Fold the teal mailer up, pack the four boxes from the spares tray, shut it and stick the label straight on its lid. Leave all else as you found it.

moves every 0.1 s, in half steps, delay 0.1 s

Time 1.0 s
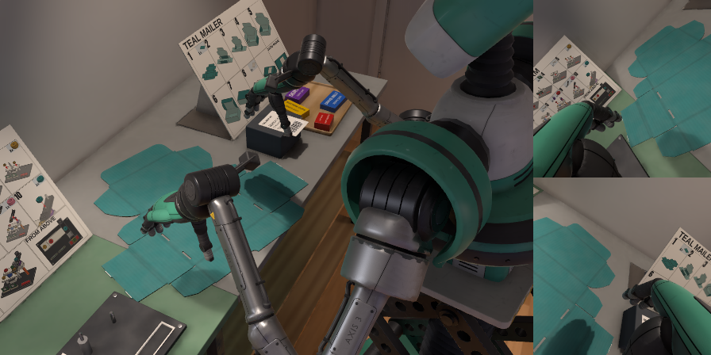C540 R499674502500600500424500564096t515488623i521606624m504606625r487607622l472604602e583680497 L463676414499600499576500436096t515512623i521394624m504394625r487393622l472396602e517674337

hold
R519506517500498500500e525500524 L501506521500504500500
R547514542500494500500e564498560 L501514553500508500500
R570522562500492500500e591500569 L502520579500510500500
R577524567500490500500e597506549 L504522587500512500500
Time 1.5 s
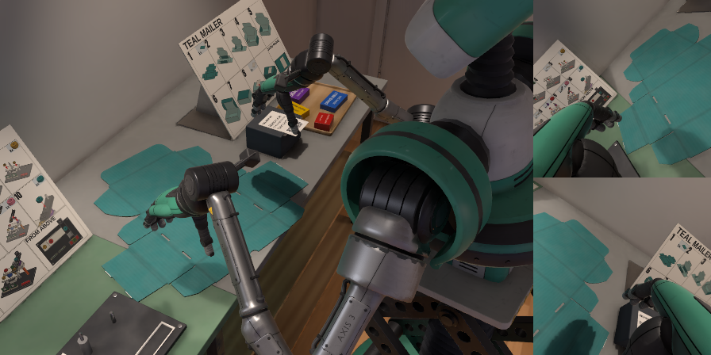C540 R505675507500600500422500562096t515488623i521606624m504606625r487607622l472604602e588680502 L463678420500600499574500433096t515512623i521394624m504394625r487393622l472396602e514673338

R576524566500490500500 L502522588502512499500
R575522564499490498500 L500522584502512499500
R575522564499490498500 L500522584503514501500
R574522566500490500500 L503522585503514501500
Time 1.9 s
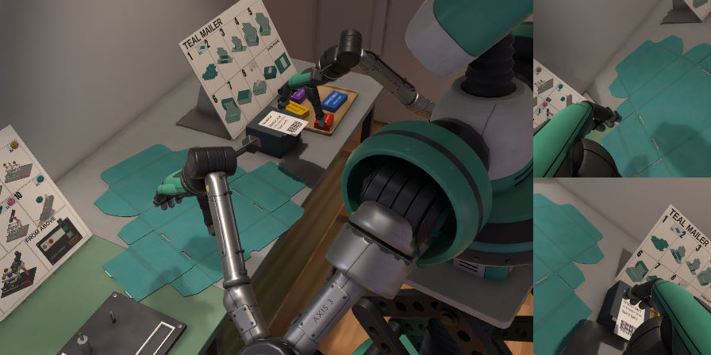C540 R521680521500600500418500557096t515488623i521606624m504606625r487607622l472604602e608682510 L463683438500600499568499427096t515512623i521394624m504394625r487393622l472396602e503672346

R574522566500492500500 L503516567503510501500
R576524566500492500500 L503508534
R558516547500494500500
R528506522
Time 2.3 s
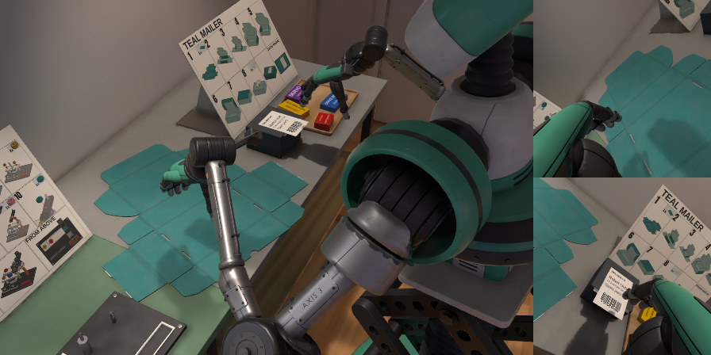C540 R536685535499600500414500551096t515488623i521606624m504606625r487607622l472604602e627681511 L463686449500600500564500423096t515512623i521394624m504394625r487393622l472396602e499674356

L499498498500500500500
hold
hold
R500508500499500498500e500504504 L500508500e500506500
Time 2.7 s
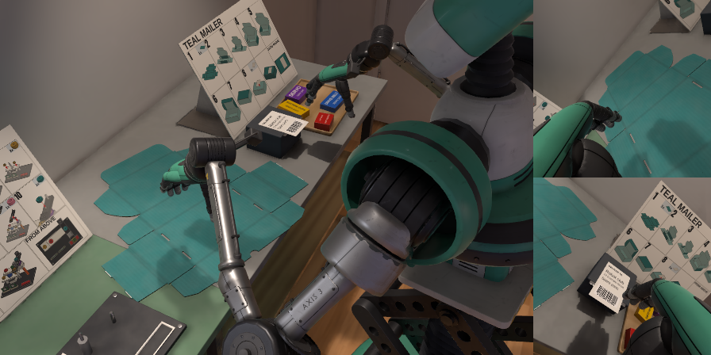C540 R538686536500600500414500551096t515488623i521606624m504606625r487607622l472604602e631680510 L463686449500600500564500423096t515512623i521394624m504394625r487393622l472396602e499674356

R500522500e505514511 L500522500e496518497
R500536500e508526516 L499536498499500498500e492532497
R500536500e509530518 L500536500e489534496
R500522500e508518516 L500520500e489524496
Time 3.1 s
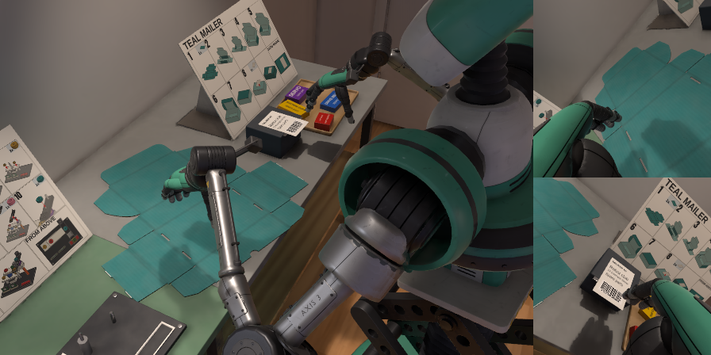C540 R538691536500600500414501551096t515488623i521606624m504606625r487607622l472604602e632683512 L463691448501600499564499423096t515512623i521394624m504394625r487393622l472396602e499677356

R500502500e506502513 L500502500501500502500e494506496
hold
hold
R502502499500500500500 L502502499
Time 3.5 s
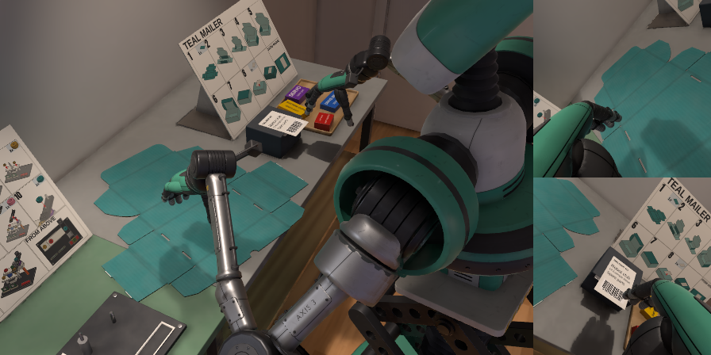C540 R538692536500600500414500551096t515488623i521606624m504606625r487607622l472604602e633685515 L463692449500600500564500423096t515512623i521394624m504394625r487393622l472396602e497680355

R500502500
B499500503
B492501515
B483503533
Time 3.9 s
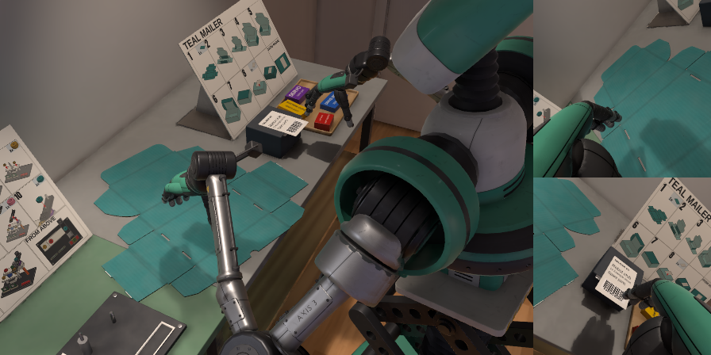C540 R537693536500600500414500550096t515488623i521606624m504606625r487607622l472604602e633685514 L463693448500600500564500423096t515512623i521394624m504394625r487393622l472396602e498680355

B474504550
B470504559
B469503559
B474503551
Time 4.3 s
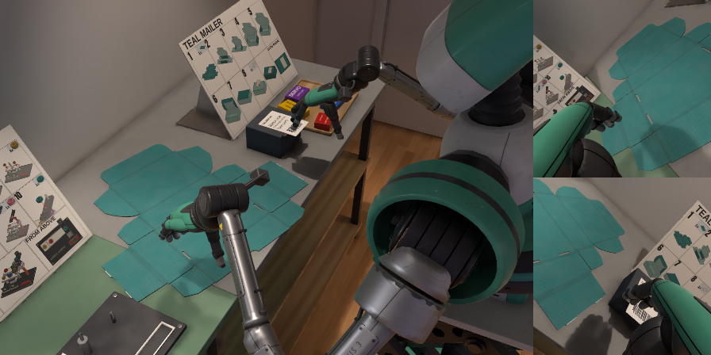C540 R528692518500600500407500537096t515488623i521606624m504606625r487607622l472604602e626685512 L467692420500600500575500433096t515512623i521394624m504394625r487393622l472396602e512680337

B481502537
B491501518
hold
hold
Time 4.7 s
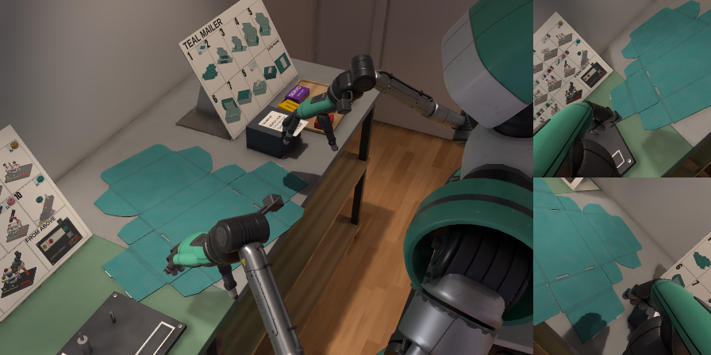C540 R524692508500600500404500529096t515488623i521606624m504606625r487607622l472604602e621685509 L472692405500600500580500440096t515512623i521394624m504394625r487393622l472396602e527680322

hold
hold
hold
hold
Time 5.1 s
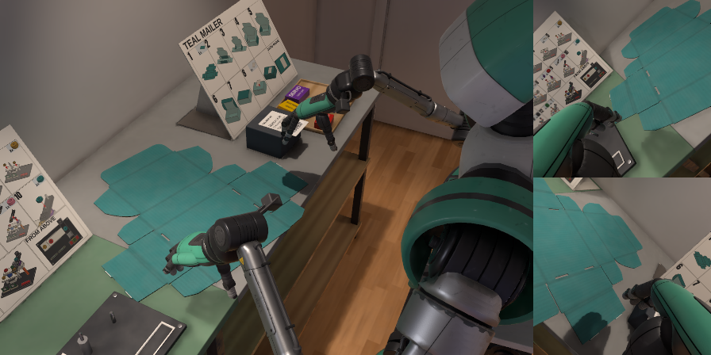C540 R524692508500600500404500529096t515488623i521606624m504606625r487607622l472604602e621685509 L472692405500600500580500440096t515512623i521394624m504394625r487393622l472396602e527680323

hold
E498501
E483504
E460510
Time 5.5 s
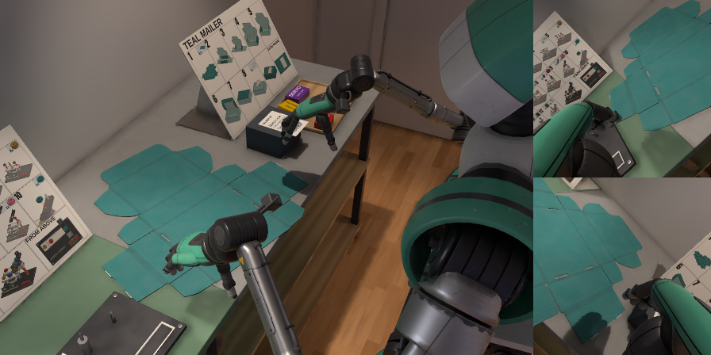C540 R524693508500600500404500529096t515488623i521606624m504606625r487607622l472604602e621685509 L472693406500600500580500440096t515512623i521394624m504394625r487393622l472396602e527680323

E441515
E442515
hold
hold
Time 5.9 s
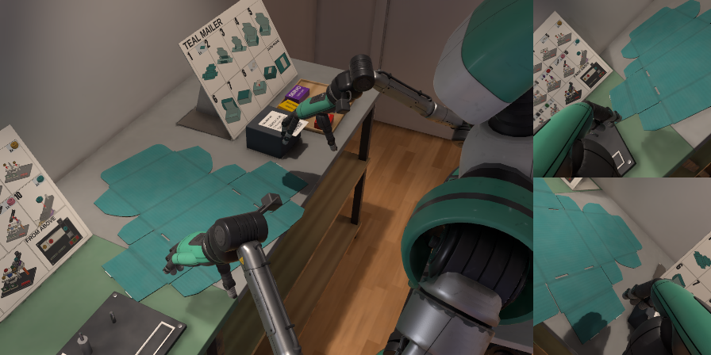C540 R524693508500600500404500529096t515488623i521606624m504606625r487607622l472604602e621685509 L472693406500600500580500440096t515512623i521394624m504394625r487393622l472396602e527680323

hold
hold
hold
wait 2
R471520510499514498500 L471510523
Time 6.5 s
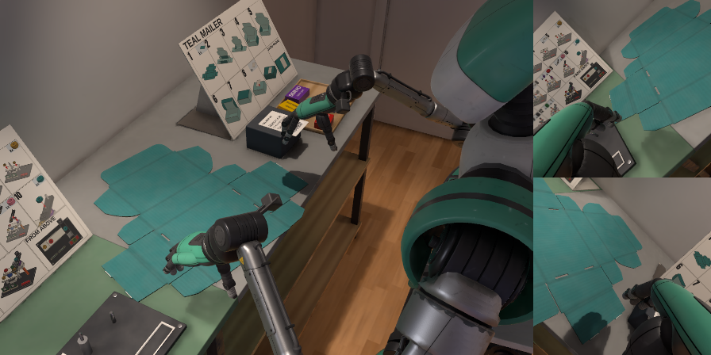C540 R524693508500600500404500529096t515488623i521606624m504606625r487607622l472604602e621685509 L472693406500600500580500440096t515512623i521394624m504394625r487393622l472396602e527680323

R441542521498526496500 L441520548499500498500
R424554527498532496500 L423528561
R424554527498534496500 L423528561
R426552526498534496500 L427526559500502500500
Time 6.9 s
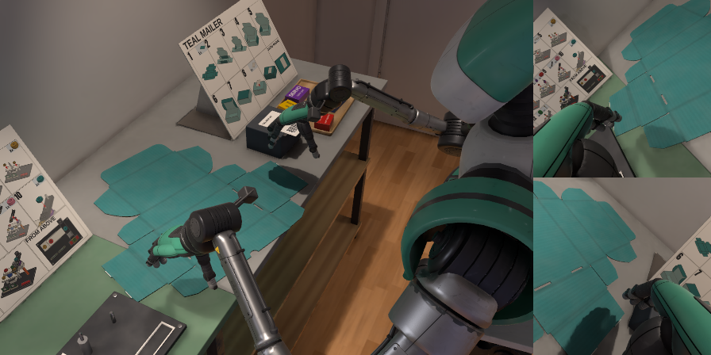C540 R512701512503600498411503545096t515488623i521606624m504606625r487607622l472604602e613687507 L460697415502600499580498440096t515512623i521394624m504394625r487393622l472396602e521681332

R431550524499532498500 L429522558
R454548516500522500500 L427524559500500500500
R481546507 L425526560500500500500
R496546504 L427526559498500501500
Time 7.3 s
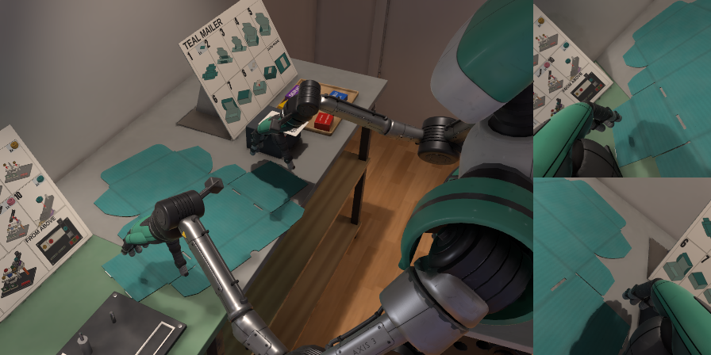C540 R501711516504600496421506561096t515488623i521606624m504606625r487607622l472604602e600688503 L445702427503600498579496439096t515512623i521394624m504394625r487393622l472396602e513680347

R499542503 L427524559498500501500
R500526500 L426524558
L431526555500500500500
L455532536
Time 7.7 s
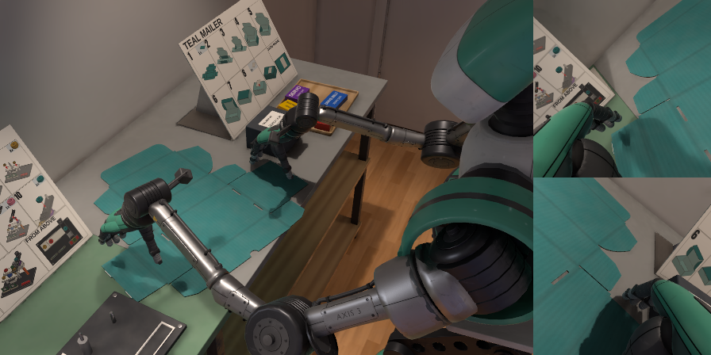C540 R501718517504600496421505561096t515488623i521606624m504606625r487607622l472604602e601690501 L430707438505600497579494439096t515512623i521394624m504394625r487393622l472396602e507674365

L481538516
L495544503
L498540501
L498526501
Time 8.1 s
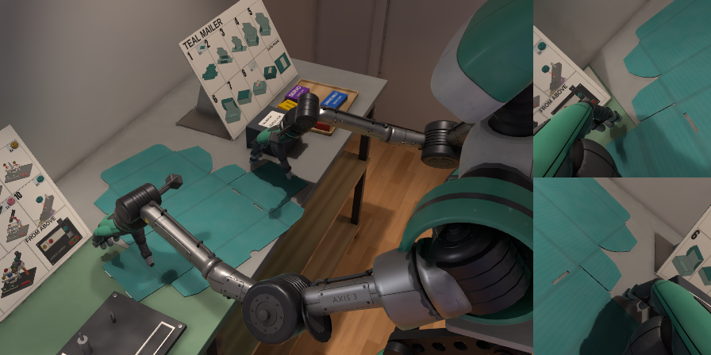C540 R501718516504600496421505561096t515488623i521606624m504606625r487607622l472604602e601690501 L426715442505600497579494439096t515512623i521394624m504394625r487393622l472396602e506671373

hold
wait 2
L500500500
L500500500
R500506500 L500506500
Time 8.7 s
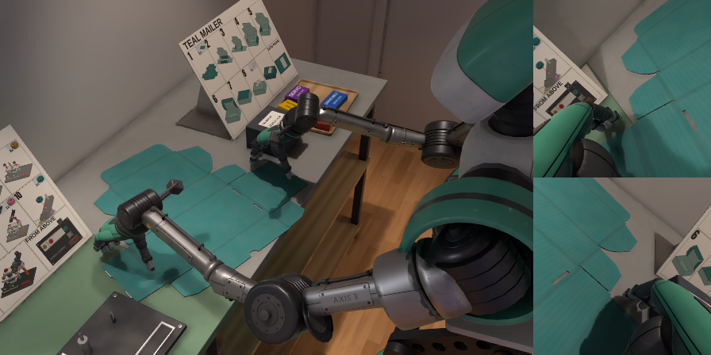C540 R501718516504600496421505561096t515488623i521606624m504606625r487607622l472604602e601690501 L426718442504600497579495439096t515512623i521394624m504394625r487393622l472396602e506671373

R500516500 L500516500
R502520499 L500520500
hold
hold
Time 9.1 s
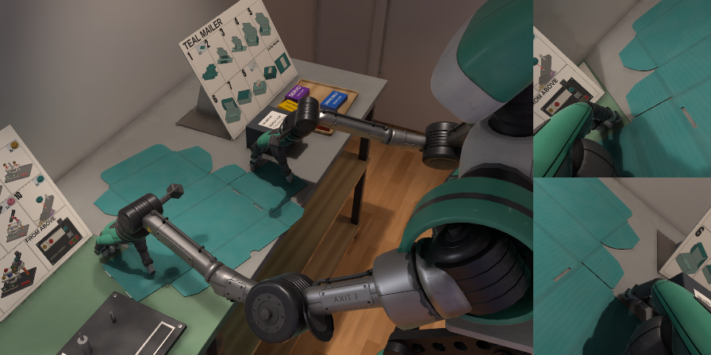C540 R501721516504600496421505561096t515488623i521606624m504606625r487607622l472604602e602690500 L426721442504600497579495439096t515512623i521394624m504394625r487393622l472396602e507672374

R500500500
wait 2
L502500499
L502502499
R500502500 L500504500
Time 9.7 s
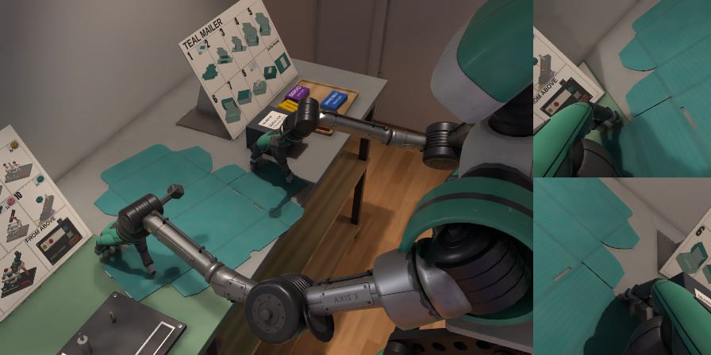C540 R501721516504600497421505561096t515488623i521606624m504606625r487607622l472604602e602690500 L426721442504600497579495439096t515512623i521394624m504394625r487393622l472396602e507672374

R500504500 L500504500
R501504497 L502506499
R505504493 L506506495
R512504487 L513506487
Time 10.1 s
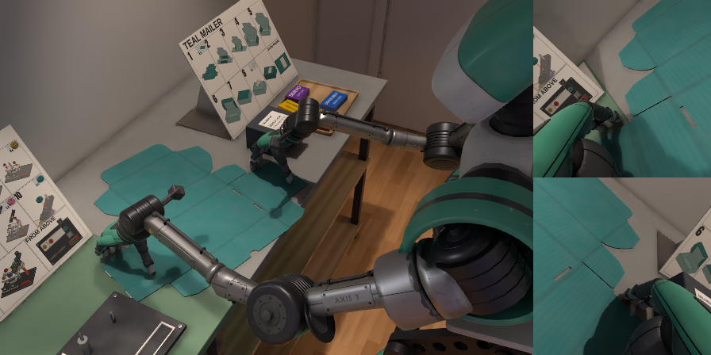C540 R501721516503600497421504561096t515488623i521606624m504607625r487607622l472604602e602690500 L426721442504600498579496439096t515512623i521394624m504393625r487393622l472396602e507672374

R516504487499496498500 L527506478499498498500
R518504491499494498500 L542504468499494498500
R521504492499492498500m500496501 L555504459499492498500m500504501
R522502491499492498500 L563504452499492498500
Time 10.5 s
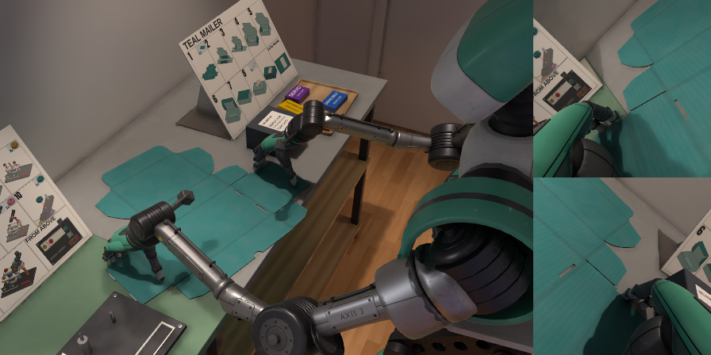C540 R504721514503600497420504559096t515488623i521606624m504609625r487607622l472604602e605691500 L432721437503600498581496441096t515512623i521394624m504391625r487393622l472396602e510677367

R526502489499490498500m500495501 L570504449498492496500m500504501
R527504486499490498500 L577504448498490496500m500504501
R527504486498490496500m501496501 L580504446500488496500
R526504485498490496500 L580504446498490496500m500504501
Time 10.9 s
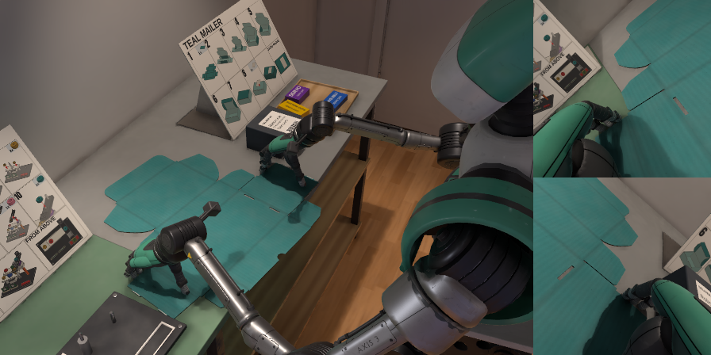C540 R508721512503600498416504554096t515488623i521606624m504607625r487607622l472604602e611691501 L446721427502600498585497447096t515512623i521394624m504392625r487393622l472396602e517685352

R524504486498490496500i500499500m500496501 L575504449497490495500m500504501
R521504485499490498500 L570502456497490495500m500504501
R520504486497490499500m500495501 L563504461498492496500
R517504489 L554504466498494496500m500504501
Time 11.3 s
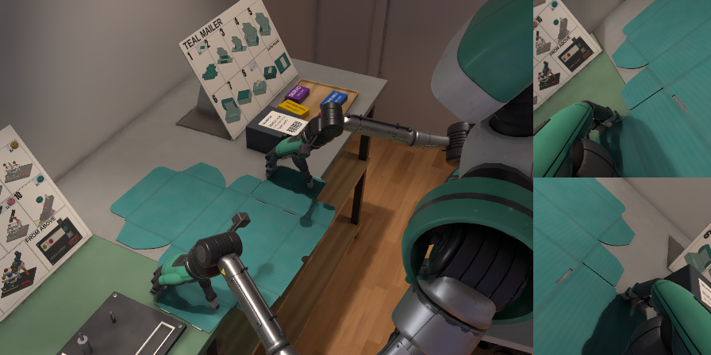C540 R513721509503600498412504548096t515488623i521606624m504607625r487607622l472604602e615691502 L461721418503600499588497453096t515512623i521394624m504393625r487393622l472396602e527689339

R512504492498496496500 L534504478
R504504496 L513504491
hold
L502504499
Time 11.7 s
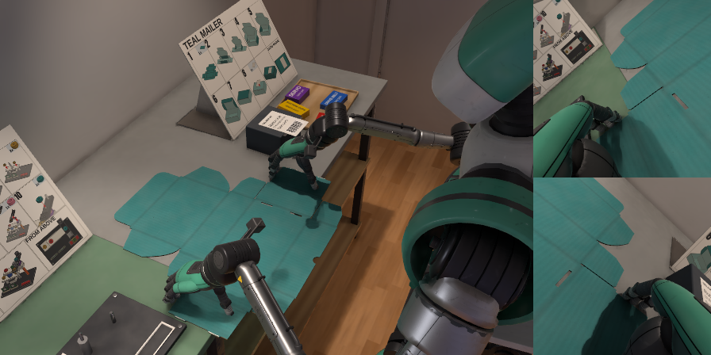C540 R514721508504600498411504546096t515488623i521606624m504606625r487607622l472604602e618691502 L467721414503600499589496455096t515512623i521394624m504394625r487393622l472396602e531689333

R500498500t500502501i500492502m500495501r500497500l500498501 L503500501
R495468503495502498500t500508501i500487501m500491500r500492500l500494503 L505476509
R486434512488506499500t500512501i500484501m500488500r500488500l500492504 L512452523499502498500
R479424520479514502500t500514501i500488500m500489500r500488500 L532456549501508502500m500499500
R476438523471518504500i500495500m500489500r500488500l500496502 L550482569501512502500m500497499
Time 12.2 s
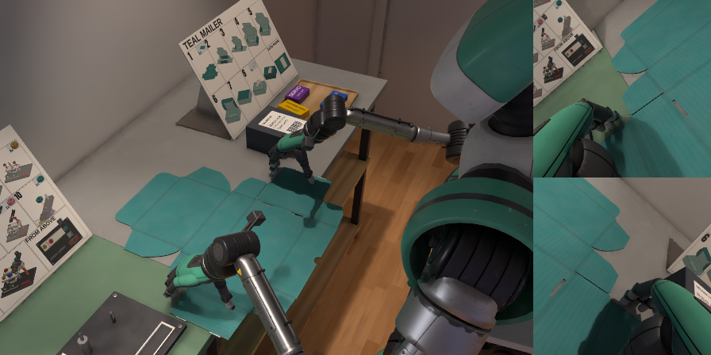C540 R513715509504600495412506547087t515493624i521593625m504597625r488599622l472599605e615690503 L468716416504600498589495454096t515512623i521394624m504397626r487393622l472396602e529689335

R475448526468522503500i500497500m500495500r500495500l501493503 L563498580503514501500
R473448527466522504500t500502498i500499500m500496500r500496500l501493503 L563500580504514503500
R474452524466522504500t500499500i500497500m500498500 L563500580502514504500
R473458522468522503500t500513500i500491500m500494499 L563500580502514504500
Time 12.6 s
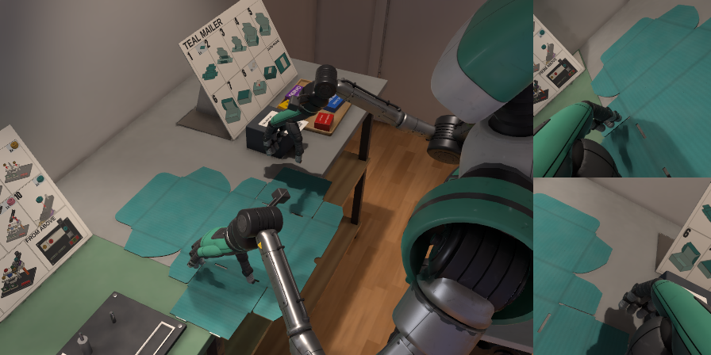C540 R508703513499596472419516557068t515504625i521587625m504588625r488589622l472592608e605688504 L479714432503600499584497446096t515512623i521394624m504394625r487393622l472396602e529692344

R471472517468522503500t499500500i500499500m500499500r500499500 L563500580502514504500
R469486514468522503500t500511500i500496500m500498500 L565500579504514503500
R470496511467522506500t500496499i500505500m500503500 L565500579504514503500
R469496509469522505500i500504500m500502500 L560502575504514503500e504504552
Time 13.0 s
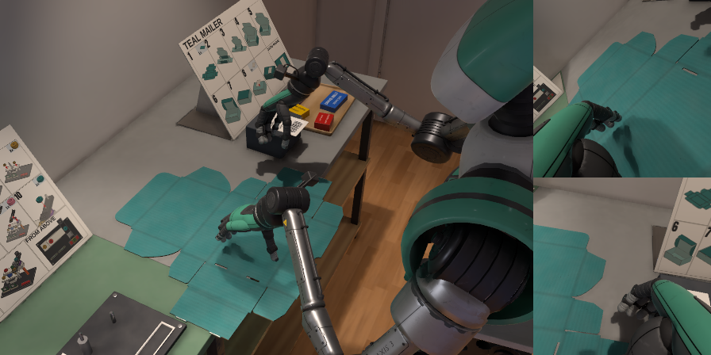C540 R501696516492587451428529563059t515509625i521583625m504585625r488588622l473589609e596687503 L492715448500600500579500438096t515512623i521394624m504394625r487393622l472396602e531695355

R469494509469522505500 L538520548
R469494509468522503500 L513534518
R469496509468522503500 L502540499
R468494507469522505500 L499530498
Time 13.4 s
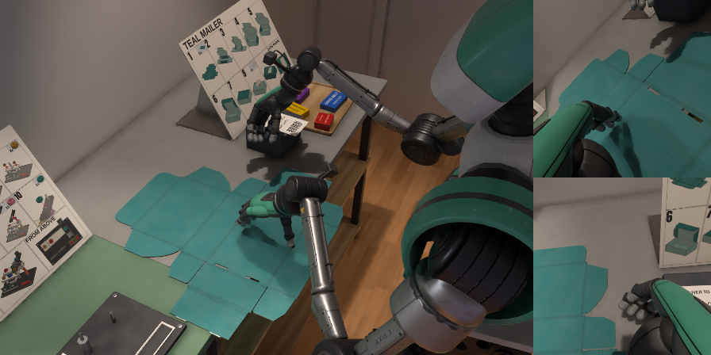C540 R494695517481573434437542565064t515507624i521587625m504587625r488588622l473589609e590686501 L500718459499600501575502433096t515512623i521394624m504394625r487393622l472396602e532696362

R468494507467522506500 L501518497504500507500
R471496508467522506500 L503508496507500514500
R469498509468522503500 L505506497511500521500
R468496507468522503500 L506506495514500527500m500499500
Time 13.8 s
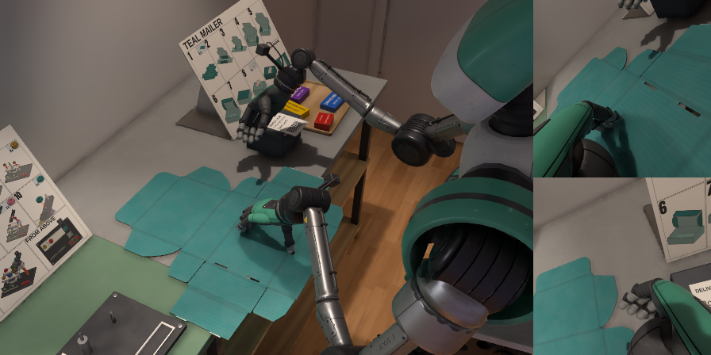C540 R487693518468554423445556562065t515507624i521587625m504587625r488588622l473589609e585685498 L500722459494600504574507433096t515513623i521394624m504394625r487393622l472396602e534697359

R468496507468522503500 L508506494514500529500
R471496505471520504500 L508506494515500530500
R482498505481514503500 L506506495516500532500t501498501
R492498502 L506506495516500532500
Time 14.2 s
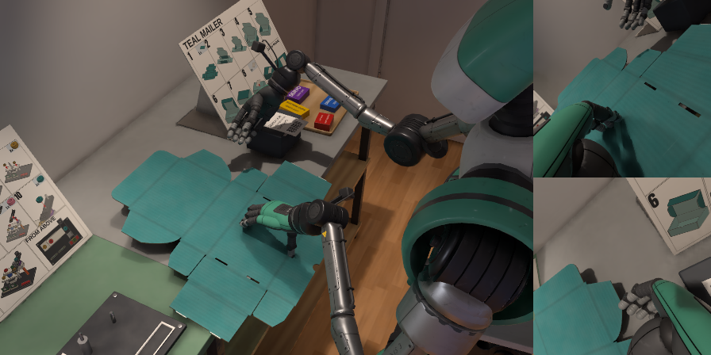C540 R481692520455535418453569555065t515507624i521587625m504587625r488588622l473589609e580683496 L501721459474596514571528435096t515513623i521394624m504394625r487393622l472396602e538699352

L505506497511500521500
Lm500500501
hold
Lt501498501
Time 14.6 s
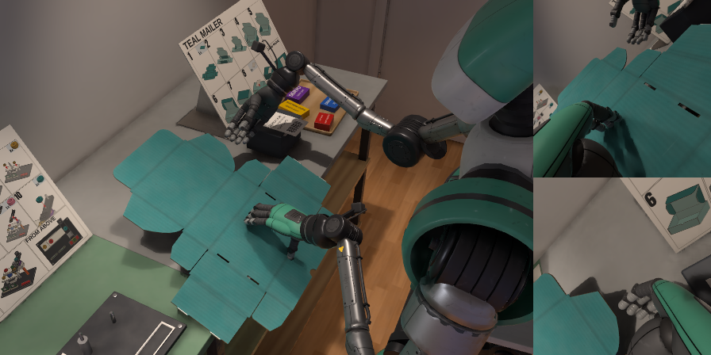C540 R480691520452532418454570554065t515507624i521587625m504587625r488588622l473589609e579683496 L501721458460589521565543438096t515513623i521394624m504393625r487393622l472396602e542699348

R494506501
R471526504507500496500
R445544503511500495500e472470512 Lt501497501
R451538491500500500500e481476512
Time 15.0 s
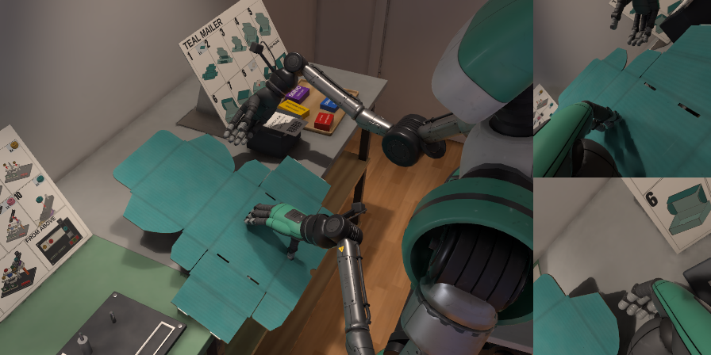C540 R477693520453534419455570556065t515507624i521587625m504587625r488588622l473589609e578682496 L501721458460589521565543438096t514513623i521394624m504393626r487393622l472396602e542699348

R472518480484500508500e494494501 Lt502497501m501501500
R484506472477502512500e501508493
R484502468475502513500e504510494
R484502468473500514500e505508497 Lm501501500
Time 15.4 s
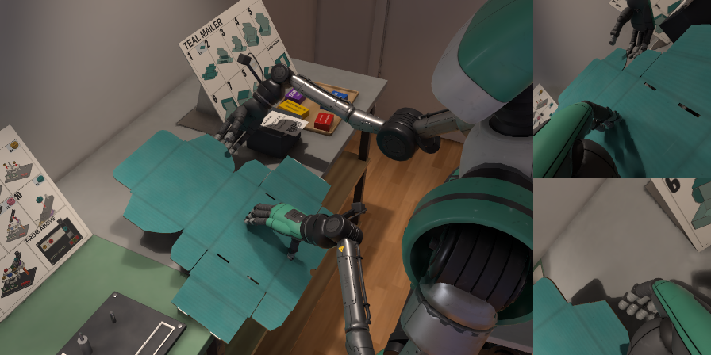C540 R470698516452526416452572550065t515507624i521587625m504587625r488588622l473589609e576679497 L501721458460589521565543438096t515513623i521394624m504393626r487393622l472396602e542699348

R487500471473500514500e505506497
R500482482474500515500e510510497
R513462491479496515500 Lt502496501
R519466497491490518500 L494508501495500489500m500501500
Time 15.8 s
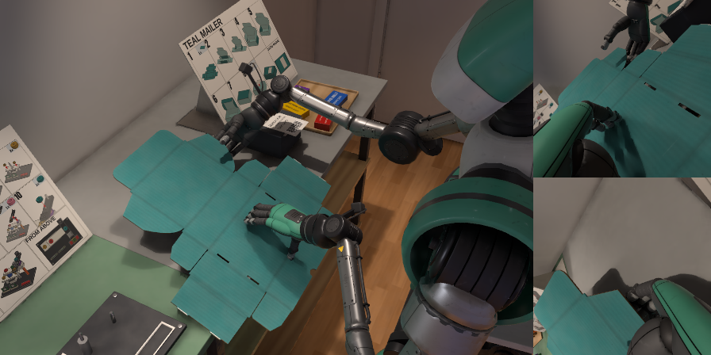C540 R468696510451506413445575536065t515507624i521587625m504587625r488588622l473589609e577681496 L501721458460589521565543438096t515513623i521394624m504393625r487393622l472396602e542699348

R515480499503484519500 L490508503488500477500e476494519
R513494498511484517500 L488508504485500470500m500502500
R513498498515484517500i500498500 L488508504484500468500m500503501
R516498496518484518500 L490508503482500469500
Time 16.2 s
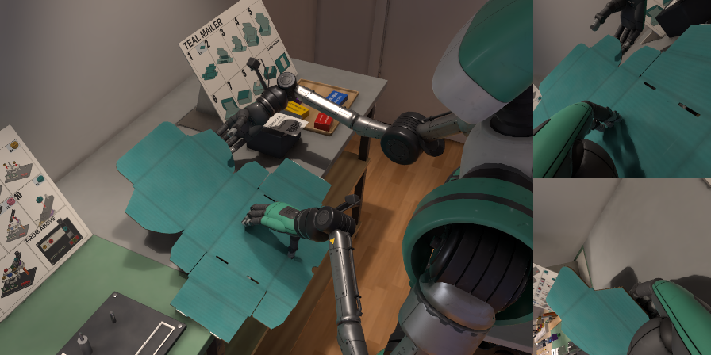C540 R472691510458499409433568530066t515507624i521589625m504587625r488588622l473589609e578682496 L501721459472595515570531436096t515513623i521394624m504393624r487393622l472396602e538698351

R520498495516486519500i500496500 L490508503482500469500
R522502491514488520500 L492510502481500467500t501497501
R522506491514490520500i501495500 L494510501482500469500t501497501
R513504495509494513500 L496512500487500479500m500503501
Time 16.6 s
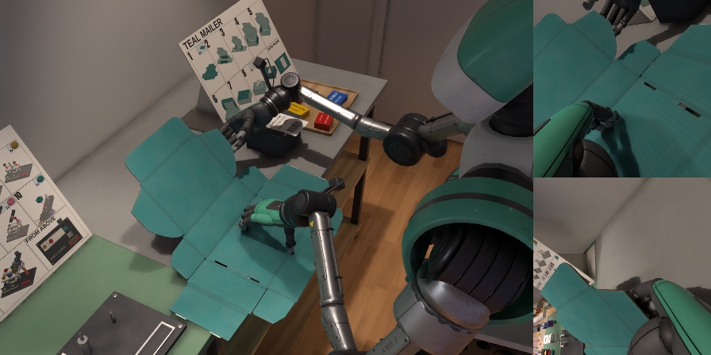C540 R476691508467505406422554530066t515507624i521589625m504587625r488588622l473589609e580683496 L500722459492600505574509433096t516511623i521394624m504393625r487393622l472396602e534697359

L499514498
Ri500495500 L501516497t499500500m500503502
Lt499502500
R500500500 Lt499503499
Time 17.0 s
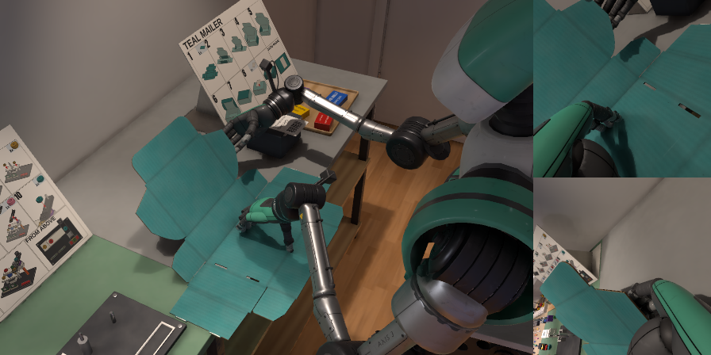C540 R478692507469507405418548530065t515507624i521588625m504587625r488588622l473589609e581684496 L500722459499600501574501433096t517509624i521394624m504393624r487393622l472396602e533697361

Lt499503499
R502500499501498502500i500496501 Lt499502499
R519496493509492504500 Lm500502502
R537492484520484508500
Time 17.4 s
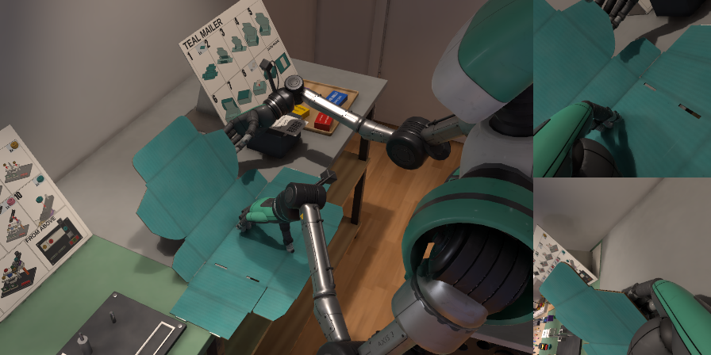C540 R478692507470507405418548530065t515507624i521587625m504587625r488588622l473589609e582685496 L500722459499600501574502433096t515512623i521394624m504394625r487393622l472396602e533697361

R547494478525480510500
R549496477524478512500
R549504477523478511500 Lm501501501
R546510477523478511500
